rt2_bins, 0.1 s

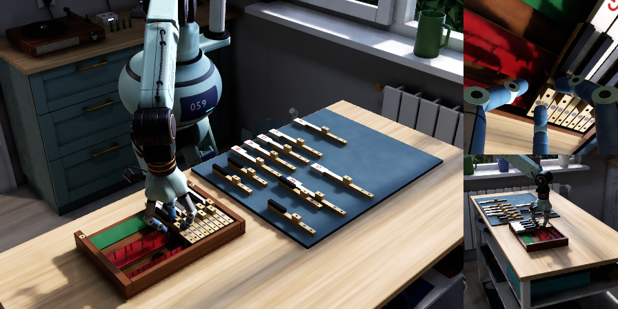R 502 -415 70, 1 9 -100, 6 99 9, 36, tips 0 -26 147, 25 13 146, -21 12 146. Base. Camera 1322 -957 837, -64 56 -52, 66 75 -1

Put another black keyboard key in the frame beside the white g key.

0 124 142 135 128 128 128 193 128 128 128 129 129 128 129 128 128 128 128 128
